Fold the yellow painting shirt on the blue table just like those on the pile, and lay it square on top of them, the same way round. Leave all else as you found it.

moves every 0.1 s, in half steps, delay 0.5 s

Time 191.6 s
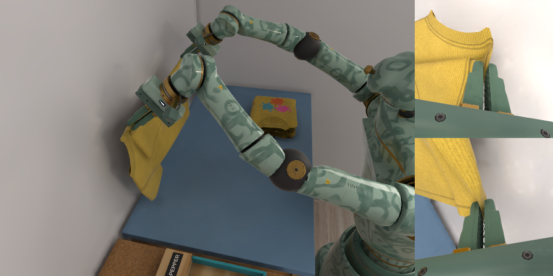C539 R475614505428564527438423516004e582606501 L449614402422563498438424516004e541619368

R534528491499500494500 L532530489499500494500
R538532490499500494500 L538534490499500494500
R540536490497500493500 L540536490497500491500
R542536491497500491500 L540536490497500491500
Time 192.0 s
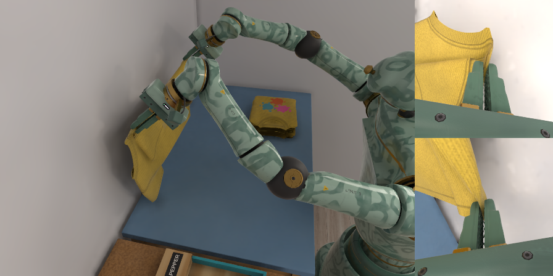C539 R478617505429565527436424516004e583606504 L452617401423564498437424516004e540623365

R542536491499498492500 L540538488499498492500
R540536488499500492500 L540538488499498492500e498530475
R540536490497500491500 L538538488498500489500
R540536490497500491500 L540538490498500489500
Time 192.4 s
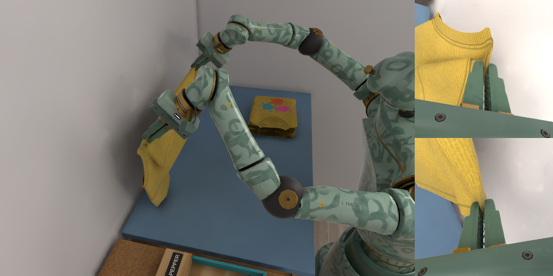C539 R484622503432568527434427517004e588606511 L458623399425566498434426516004e537631359

R540536490497500491500 L540538490497500491500
R540534490499500492500 L540538490497500491500e501514468
R540536490499500492500 L540538490499500492500e503500458
R540536488497500491500 L540538488500498490500e503492454
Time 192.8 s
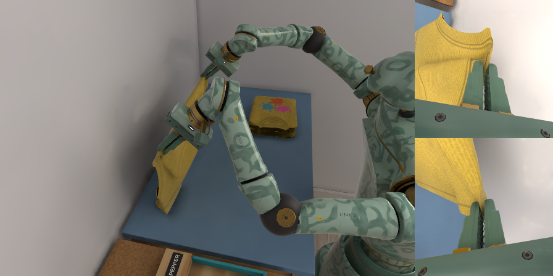C539 R494632501436572526429431518004e592607518 L468632397429570496430431517004e537640354

R540536490497500491500 L540538488498498489500e505486454
R540538490497500491500 L540538490498500489500e507484457
R540536490497500491500 L540536490500500490500e509484457
R538534490499498492500 L538536490499500492500e507492467
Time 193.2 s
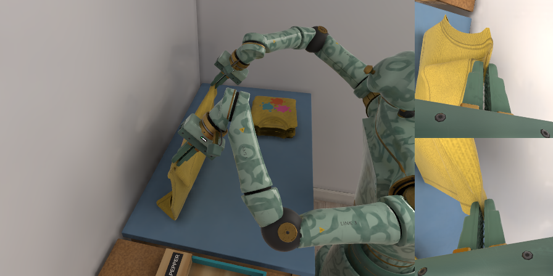C539 R502640499440576525426436519004e596609522 L476640395433574495427435519004e537645348

R534530491499498494500 L534534491497500491500
R530526493499500494500 L530528493497500491500
R523520496 L523520494
R519516495499500496500 L519516495501500496500
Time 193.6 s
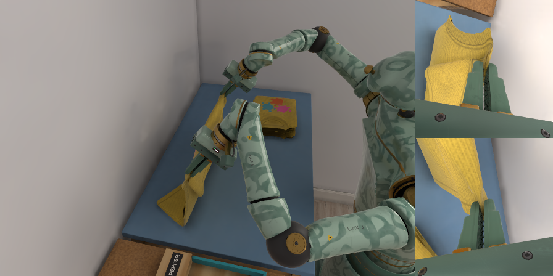C539 R511649497445580523422440520004e599611526 L485649393438578494423440519004e538643338

R515512496 L513512496
R508506499 L507506497498500498500
R504502499500500498500 L504502499
hold
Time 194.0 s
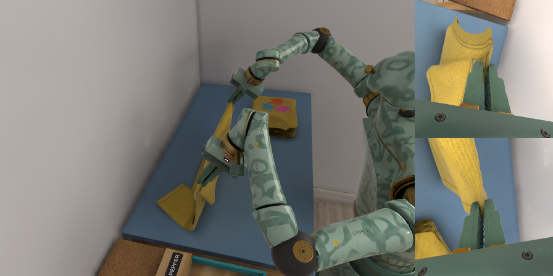C539 R518655495448583522419444520004e601612529 L492656391442581493420444520004e540642332

hold
hold
hold
hold
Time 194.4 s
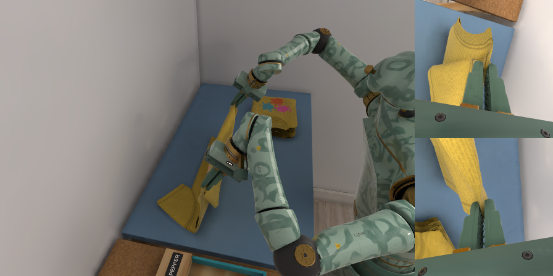C539 R520658494449583522419445520004e602613530 L494658391443582493419445520004e540643330

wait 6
R502500500 L502500498500498498500
R506504499498500500500 L507504497
R512510498 L511508496498500498500
R517512497498500498500 L517512497499500496500
R521518493499500496500 L523518494499500494500
R528524492499500494500 L528524492499500494500
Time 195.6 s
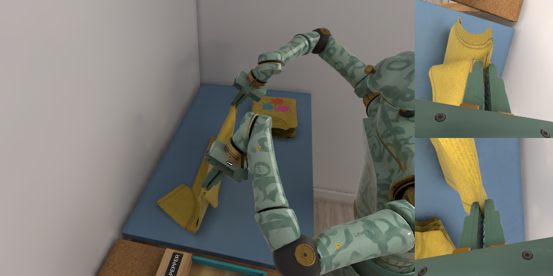C539 R520658494450584522418446520004e602613530 L494658391443582493419445520004e540642330

R534528491499500494500 L532530491499500494500
R538532492499500492500 L536534490499500492500
R540534490497500491500 L538536488497500491500
R538536490497500491500 L540536490497500491500
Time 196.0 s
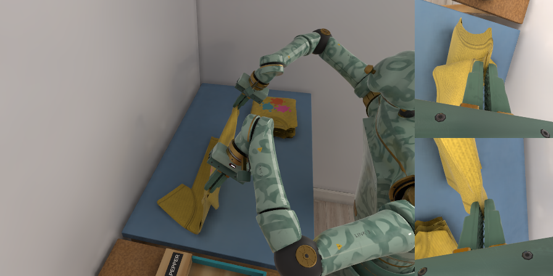C539 R522660494450584521418446521004e603614531 L496660390445583492418447520004e540642329

R540536490497500491500 L540536490497498491500
R540536490499500492500 L538536490497498491500e504514488
R538536490499500492500 L538536490497500491500
R538536490497500491500 L538536490499500492500
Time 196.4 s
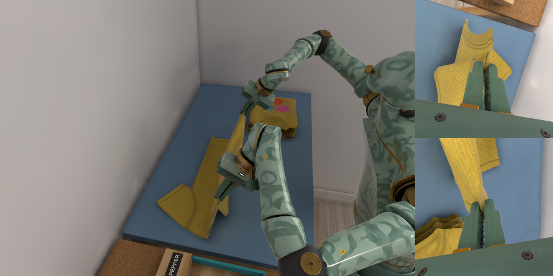C539 R529666492454587520416450521004e604616533 L503666388448585492416451521004e542643325

R540536490497500491500 L540536490497500491500
R540536490497500491500 L540536490497500491500
R538536490497500491500 L538536490497500491500
R538536490497500491500 L538536488498500489500
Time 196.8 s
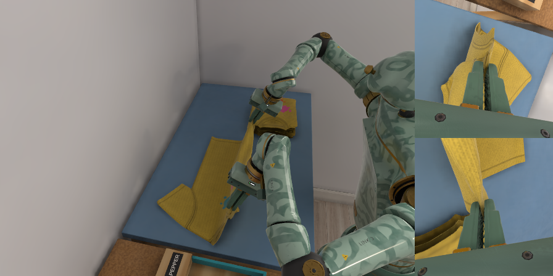C539 R538676490460590519413456522004e606619535 L512676386454588490413457522004e543645322

R538536490499500492500 L538536490500500490500
R538536490499500492500 L538536490499500492500
R538534490497500491500 L536536490497500491500
R538534492497500491500 L536534492497500491500
